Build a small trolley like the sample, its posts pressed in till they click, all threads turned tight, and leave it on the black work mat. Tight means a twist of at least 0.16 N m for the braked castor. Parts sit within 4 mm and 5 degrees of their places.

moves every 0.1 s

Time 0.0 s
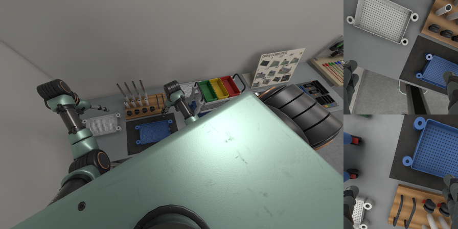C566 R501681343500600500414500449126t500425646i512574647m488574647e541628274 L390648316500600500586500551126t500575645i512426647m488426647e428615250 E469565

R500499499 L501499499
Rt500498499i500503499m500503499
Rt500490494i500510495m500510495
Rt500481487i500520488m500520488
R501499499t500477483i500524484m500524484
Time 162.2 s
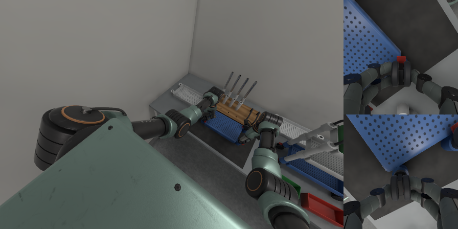C556 R614674321500600500596500527023t500480645i512520646m488520647e574607252 L561674364500600500400500500023t500521645i512481647m488481646e503603309 E537555

R495499500500560500500t500513495 L495499501500560500500
R495499501501561500500 L496499502500561500500
R495499502501560500500 L496499503501560500500
R496499503500560500500 L497499504501560500500
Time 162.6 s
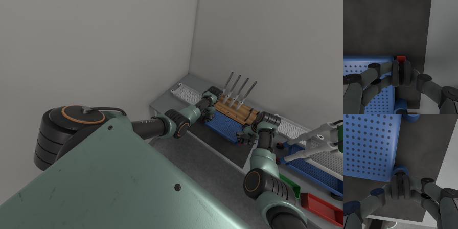C556 R613674321500600500584500446023t500480645i512519646m488520647e572607252 L559674365500600500433500574023t500521645i512481647m488481646e503604310 E537555

R497499503500562500500 L498499503500562500500
R498499504500562500500 L500499504500562500500
R499499504501561500500 L501499504500562500500
R500499503501553500500t500508497i500494498m500492498 L501499503501553500500t500491497i500508498m500506498
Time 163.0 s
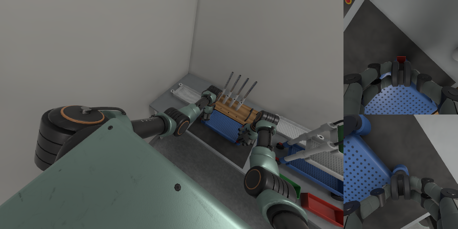C556 R612674323500600500515500401023t500480645i512520646m488520647e573606254 L559675367500600500513500599023t500521645i512481647m488481646e503602311 E537555

R500498502500531500500t500501500i500499500m500499500 L501498500501531500500t500499500i500501500m500501500
R500496500500511500500t500499500i500501500m500501500 L500496499t500501500i500499500m500499500
R499491499t500497500i500502500m500502500 L500491498t500502500i500498500m500497500
R499487499500491500500t500497500i500503500m500503500 L500487498500491500500t500503500i500497500m500496500
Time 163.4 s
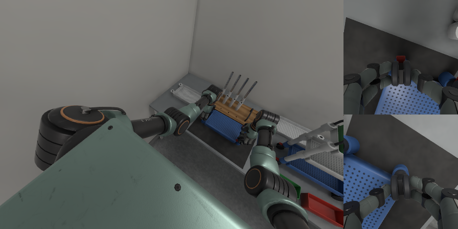C556 R612673323500600500487500401027t500478645i512521647m488522647e572605254 L559673367500600500539500592027t500523646i512478647m488480647e503603311 E537555

R499486499500469500500t500494500i500506500m500506500 L499485498500469500500t500506500i500493500m500493500
R499488498500449500500m500506499 L498488499500450500500t500505500i500494499
R498493498500441500500m500504499 L498494499500441500500
R499497498500439500500 L499497499500440500500
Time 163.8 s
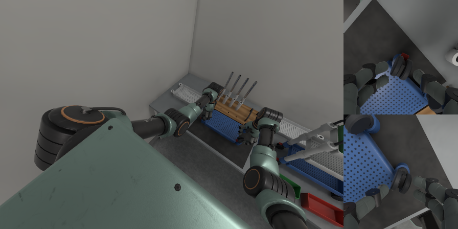C556 R612669323500600500544500410038t500472645i512527647m488527647e572606254 L559669367500600501482499598038t500528646i512473647m488473647e503603310 E537555

R499499499500439500500t500499500 L499499499500439499500
R500499498500438500500 L499499499500438499500
R499499499500439500500 L498499498500438500500
R499499499500440500500 L499498498500440500500
